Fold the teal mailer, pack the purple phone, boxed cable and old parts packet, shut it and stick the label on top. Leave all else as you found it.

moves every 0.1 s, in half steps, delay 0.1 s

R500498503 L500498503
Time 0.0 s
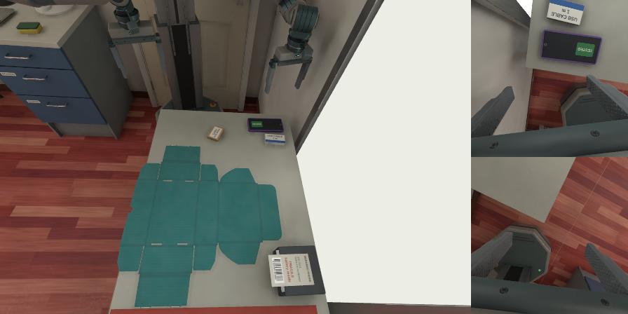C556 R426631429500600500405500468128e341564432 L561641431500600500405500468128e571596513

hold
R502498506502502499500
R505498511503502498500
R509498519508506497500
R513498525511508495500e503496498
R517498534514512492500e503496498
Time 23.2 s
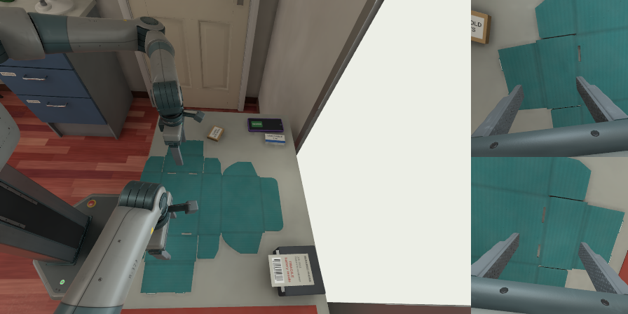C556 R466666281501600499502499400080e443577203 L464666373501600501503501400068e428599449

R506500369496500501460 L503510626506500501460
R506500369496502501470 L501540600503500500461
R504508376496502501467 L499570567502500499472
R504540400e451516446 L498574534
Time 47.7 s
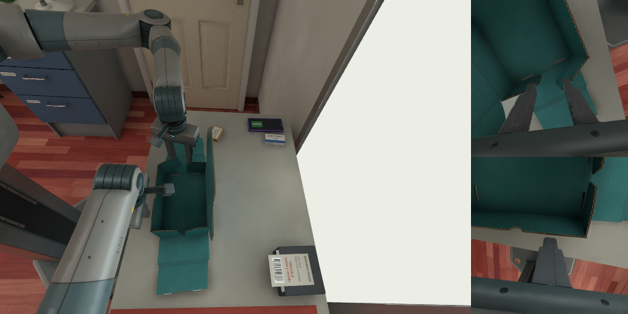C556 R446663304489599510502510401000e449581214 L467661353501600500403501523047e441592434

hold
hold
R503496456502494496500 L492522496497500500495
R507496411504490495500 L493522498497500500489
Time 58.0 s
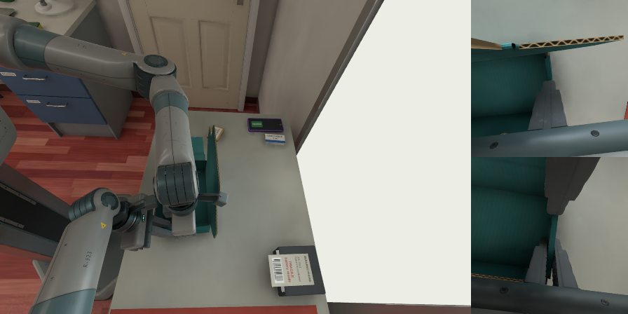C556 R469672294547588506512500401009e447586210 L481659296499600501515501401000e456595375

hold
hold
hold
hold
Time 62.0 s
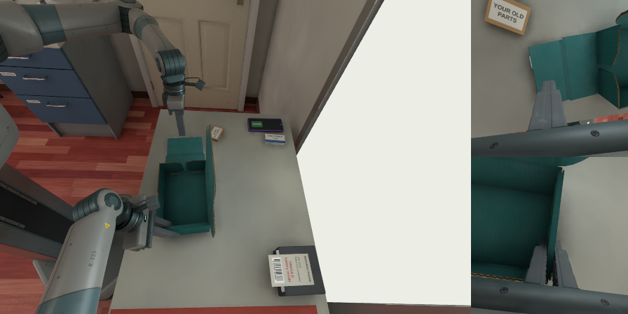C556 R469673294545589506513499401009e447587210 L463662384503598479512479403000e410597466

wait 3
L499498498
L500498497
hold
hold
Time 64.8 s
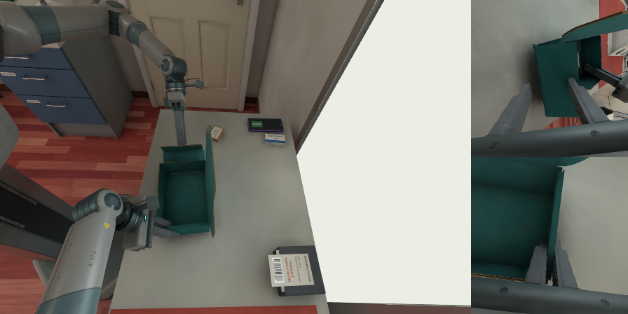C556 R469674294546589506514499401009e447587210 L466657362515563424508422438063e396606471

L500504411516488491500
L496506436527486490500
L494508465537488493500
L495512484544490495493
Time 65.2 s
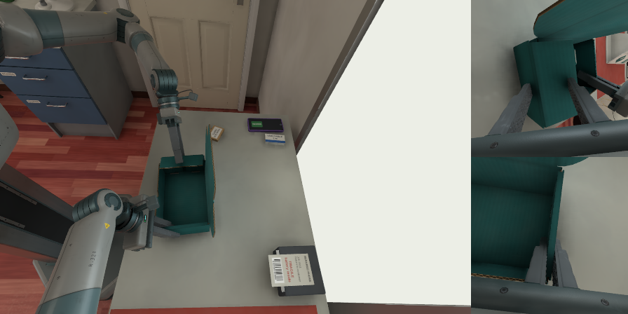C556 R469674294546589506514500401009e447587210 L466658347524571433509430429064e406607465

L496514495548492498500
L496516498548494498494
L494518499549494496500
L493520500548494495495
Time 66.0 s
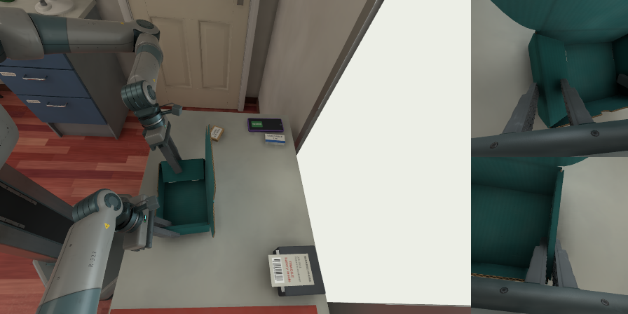C556 R469674294546589506514500401009e447587210 L465665347534591477512472405039e430607444

L485538511545496480484
L486534508544496485500
L489526505534498493490
hold
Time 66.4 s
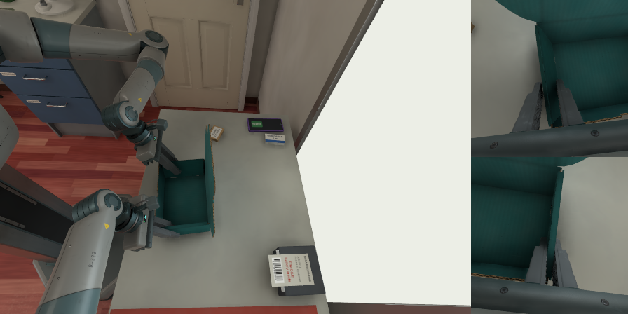C556 R469674294546589506514500401009e447587210 L463670349545589501513495401020e438610431

L496512501
hold
L496508501500500503496
hold
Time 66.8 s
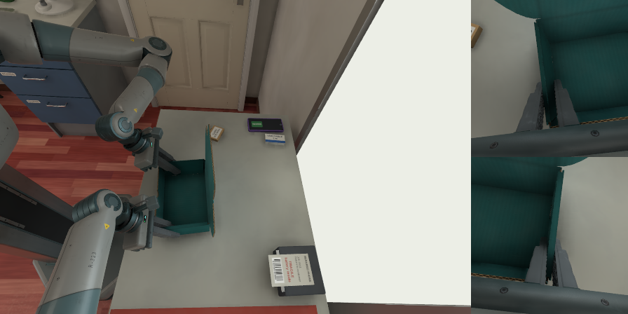C556 R469674294546589506514500401009e447587210 L463671349547588506513500401017e439611429

hold
hold
hold
hold
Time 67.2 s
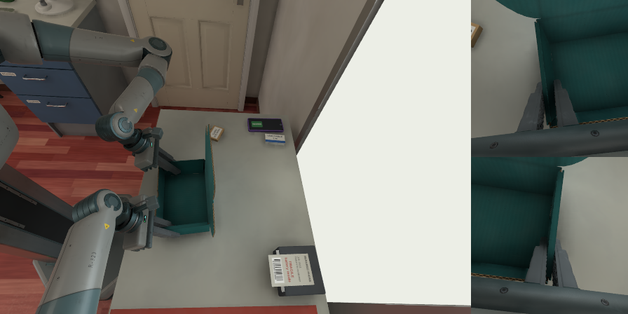C556 R469674294546589506514500401009e447587210 L463671349547588506514500401016e439611429

hold
hold
hold
R497506500500502500529
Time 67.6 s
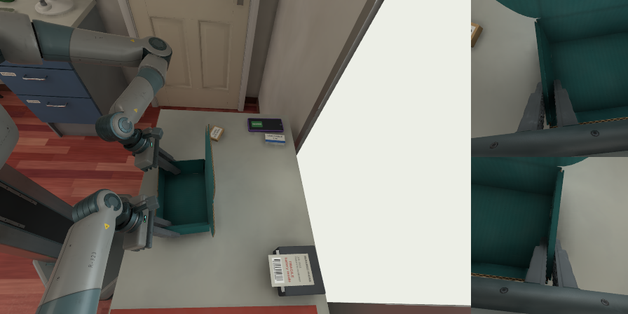C556 R469674294546589506514500401009e447587210 L463671349547588506514500401015e439611429

hold
hold
hold
R497494500500500503500
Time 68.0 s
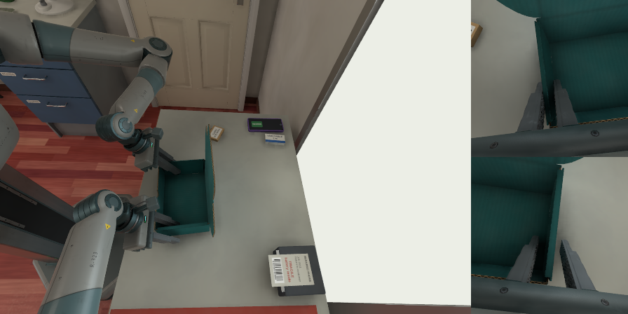C556 R469674294546589506513500401038e447588210 L463671349546588506514500401015e439611429

R497468500499500508500
R497438500497500517500e504436499
R497414502498500521500e505414496
R497404502498500524500
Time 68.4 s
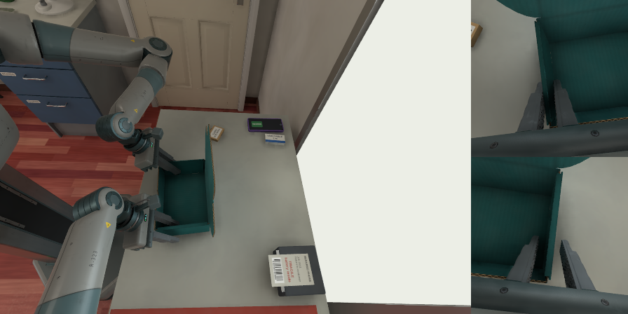C556 R469669294541591505513500401038e447580210 L463671349546588507514500401015e438611429

R497402502498500524500
R499406508496500525500
R505432541496500525500
R512460578496500525487
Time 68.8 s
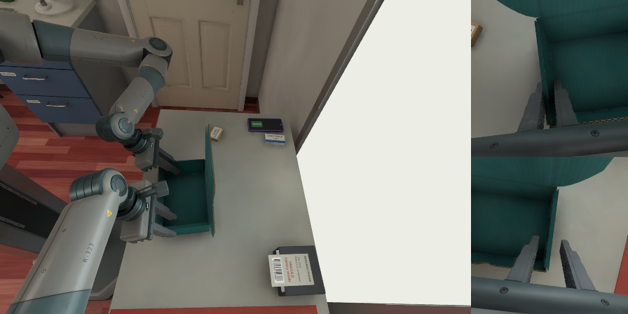C556 R469652296526597503513500401038e448567211 L462671349546588507514500401015e438611429

R519484607496500525500e546488615
R523492620497500527484
R521494624496500525500
R517496621498500524488
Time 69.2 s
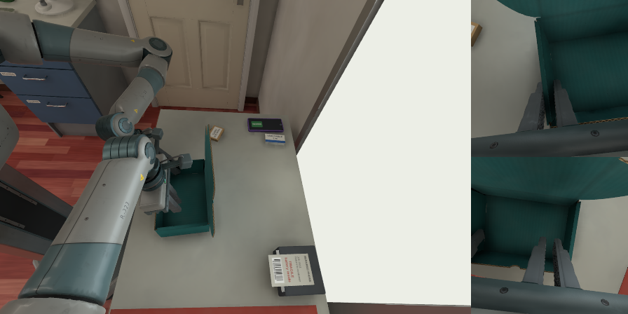C556 R473650314510599501513500401011e455566231 L462671349546589506514500401015e439611429

R511502623499500518500
R503506624499500513500e519518627
R497512626500500510500e512522629
R495516622500500507500e506522627
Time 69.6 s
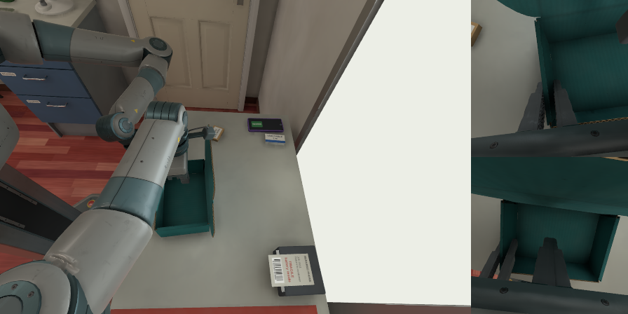C556 R474650332501600500513500401000e459568253 L462671349546589506514500401015e438611429

R496532607499500506500
R495550585501500504500
R496556552
R498550524
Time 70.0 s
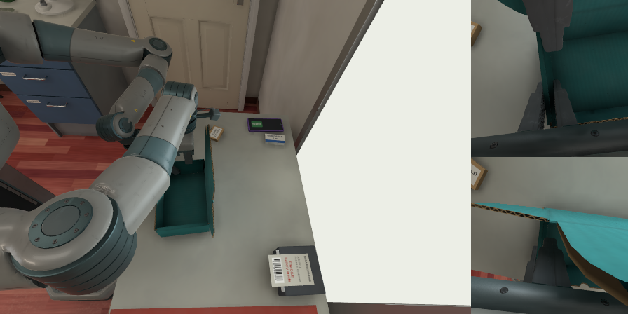C556 R474656350497600499513499401000e459575270 L462671349546589506514500401014e438611429

R499532506 L499502498
R500530500 L499502496498502501493
R500536500
R498542501 L500504497500502503496
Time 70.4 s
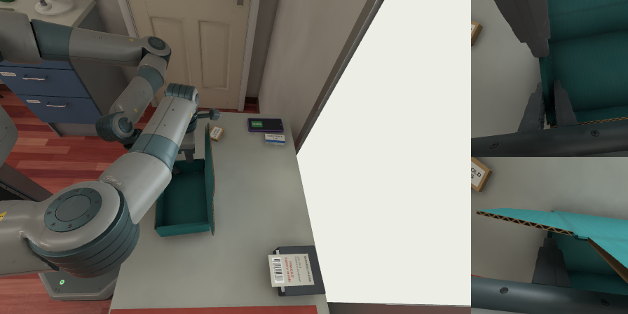C556 R474658351498600499512499401000e459576271 L462671349546588506514500401010e438611430

R498548501 L499512498
R498552501 L500520500
L500520500
L500520500
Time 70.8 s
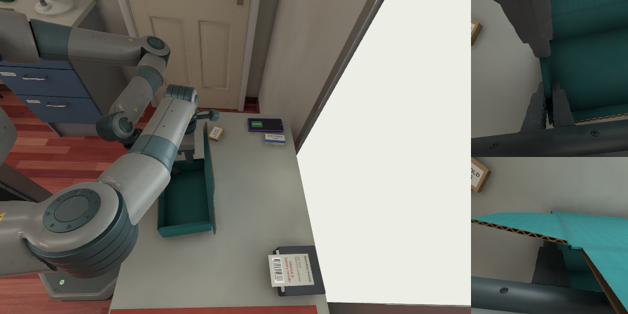C556 R474659351498600499512500401000e459576271 L462672349546588506514499401010e437612430

hold
hold
hold
hold
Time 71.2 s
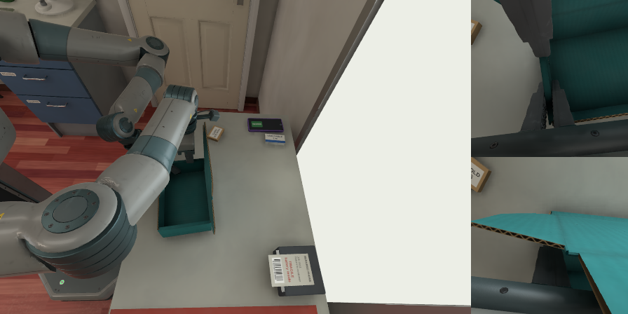C556 R474659351498600499513500401000e459577271 L462672349546588506514499401010e437612430

R498506501 L500516500502502503528
R498466494e501472487
R495448456 L503510500501502502500
R490438415
R482450377
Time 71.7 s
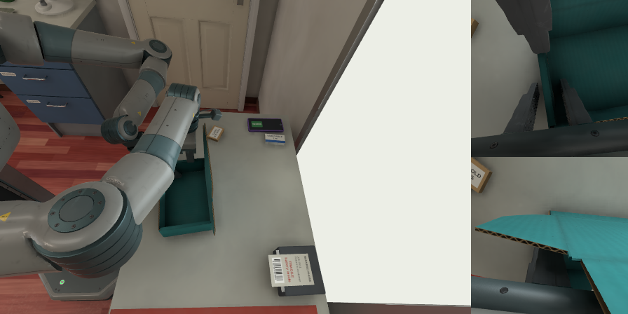C556 R475654347497600499513500401000e459572264 L463675350545589506514500401038e437613430

R483466364502496499510 L491490494
R492474367506480495507e487484356 L495468496500500507500
R499474377516462491500e476488344 L497440500499500516500
R504468386522446486500 L498414501496500522500
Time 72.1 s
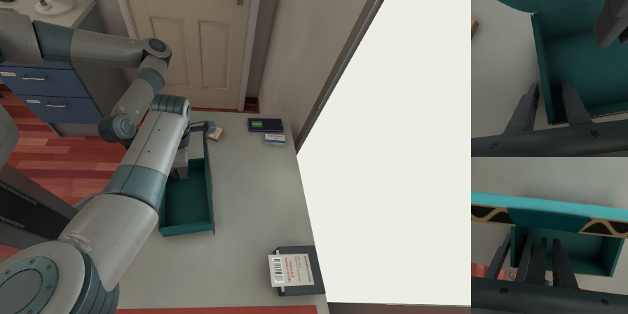C556 R473649328499600502518502402004e457568240 L462672349544590506513500401038e438610430

R502464390525440484511 L494406499498500524500e520428507
R502460390526436481500 L493404498498500524500e519428506
R500460391526436481514 L497408502496500522505
R502462390526436481500 L517434537
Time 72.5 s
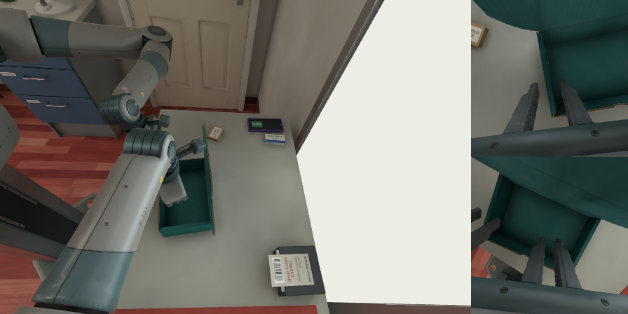C556 R473643309505598518551512415019e448568211 L462656350531595504513500401038e441598431

R501462393526436481506 L540464575499502508506
R505462398526436481500 L558488606
R509462404526434481505 L564498619499504498505
R522468412527434480500 L569500618
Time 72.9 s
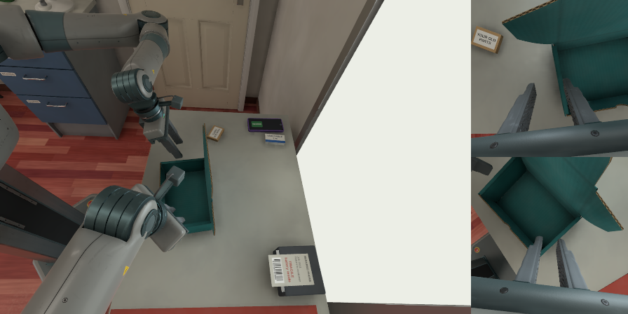C556 R474636291506594535580516442030e432572188 L468650361526597503512500401053e434593444

R537474421529434482505 L574502615502502496505
R552482432529436482500e466532468 L585504606502502496500e453486554
R568488443527436480505 L593506598502502496505e467486536
R583494454527436480500 L604510588500504497500
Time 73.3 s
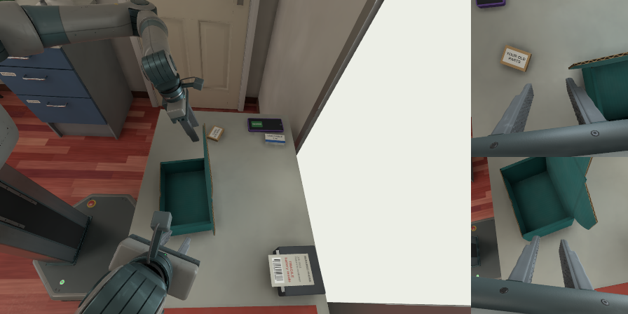C556 R480632278499586551597513478040e424578180 L481651380527596503510500401063e425591455

R589498465526438481500 L608512580500504497505
R565502480519456486500 L614514568
R534502493510476490500 L617516563500502497505
L618516557501502494500
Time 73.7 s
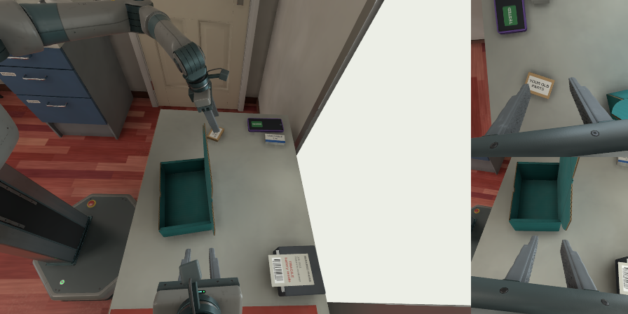C556 R494632272489578561599505511040e429583185 L500653393528596502508500400073e425591455

L616516557501502494505e536506461
L617516556501502494500e541502455
L620516556502502496506
L623518557502504496500
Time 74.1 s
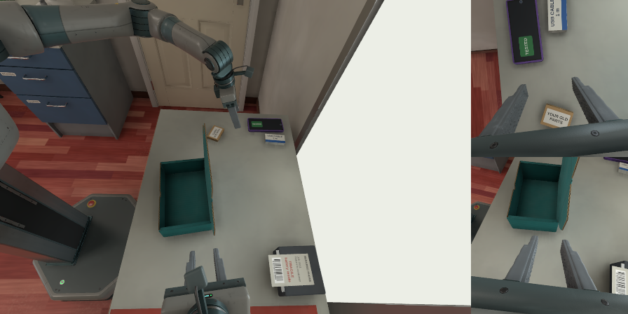C556 R494632272489578561599503513040e429583185 L520656403529596502507499400084e431591448

L619522555
L607540546
R497496500 L588558532
L556552519500500497500
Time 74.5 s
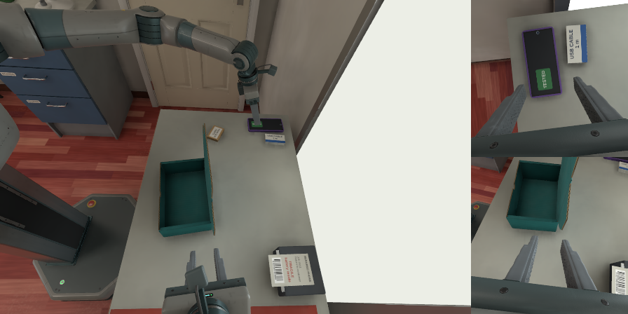C556 R494632272489578561599503513040e429583185 L542662413530595501505500400084e439594436

hold
hold
hold
hold
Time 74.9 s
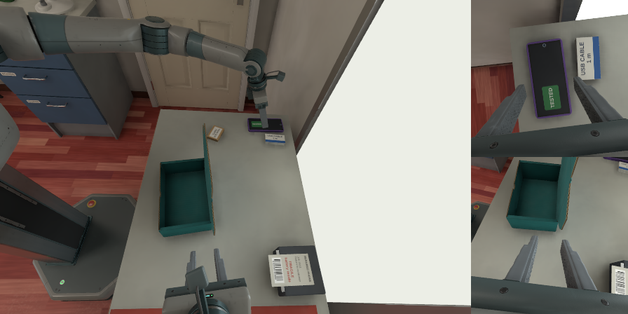C556 R494632272489578561599503513040e429583185 L545666414531595501505500400084e441595432

hold
L499500498
L500504500
L508528501
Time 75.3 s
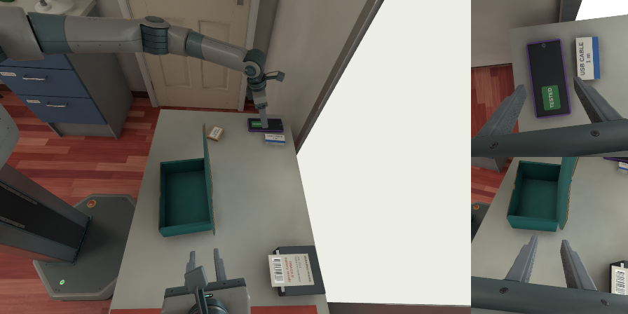C556 R494632272489578561599503513040e429583185 L546666414531595501505500400084e441596432

L517554503502500499500
L518560501
L514548502
L507522502
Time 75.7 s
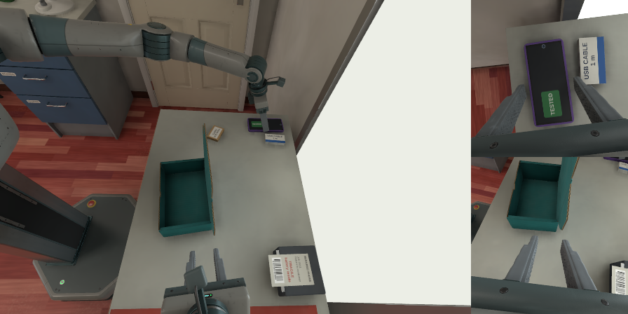C556 R494632272489578561599503513040e429583185 L548674414531595502505500400084e444600426

hold
L496500501
hold
L497500500500500500487
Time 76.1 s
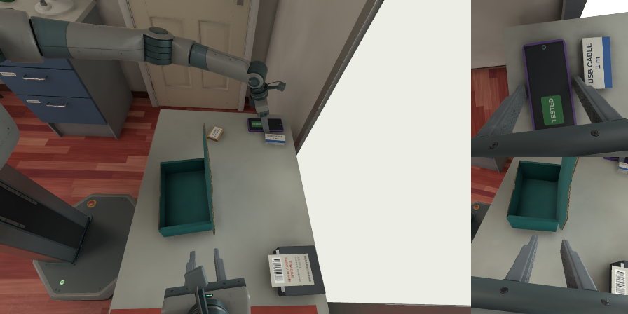C556 R494632272489578561599503513040e429583185 L549676414531595502505500400084e444600425

L497498500
hold
hold
L497498500499500498495
hold
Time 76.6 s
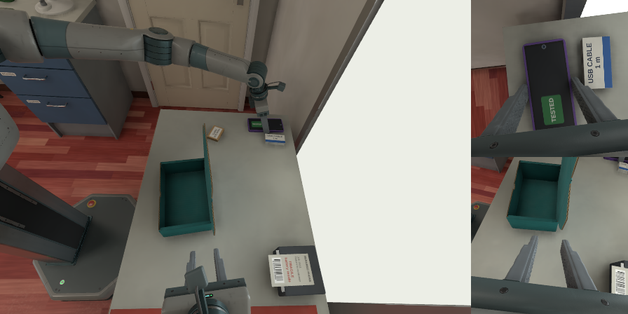C556 R494632272489578561599503513040e429583185 L549677414531595502505500400076e444600425

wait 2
L490454497e502476513
L480416493500502500500
L451402484500512500500
L416422470500524500500
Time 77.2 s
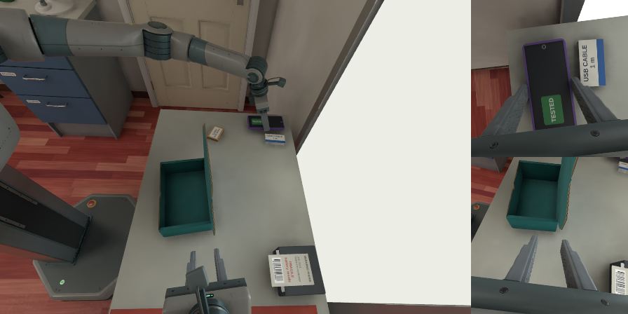C556 R494632272489578561599503513040e429583185 L547667413531595502504501400076e442595431

L389450460500534500500
L374468453498538501500e435492591
L368476450498540501500
L365478447498540501500
